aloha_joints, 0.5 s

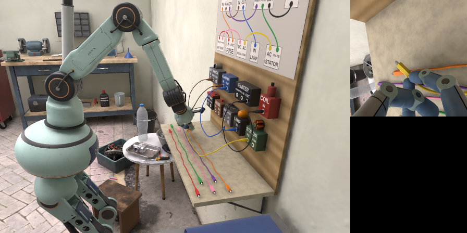R joints 6 33 116 -91 -33 -137, 514 77 47, 38 50 -78, -52 -58 -63, 15, tips 0 28 102, 5 7 144, -9 5 145. Torso joints 280. Base. Camera 329 -1035 547, 9 92 -37, 100 -9 1
[0.109, 0.578, 2.022, -1.584, -0.580, -2.393, 0.11, 0.000, 0.028, 0.102, 0.005, 0.007, 0.144, -0.009, 0.005, 0.145, 0.280, 0.000, 0.000, 0.000]

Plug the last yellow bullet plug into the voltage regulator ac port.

[0.205, 0.358, 2.232, -1.748, -0.578, -2.043, 0.08, 0.000, 0.028, 0.100, -0.008, 0.004, 0.137, 0.001, 0.004, 0.141, 0.280, 0.000, 0.000, 0.000]
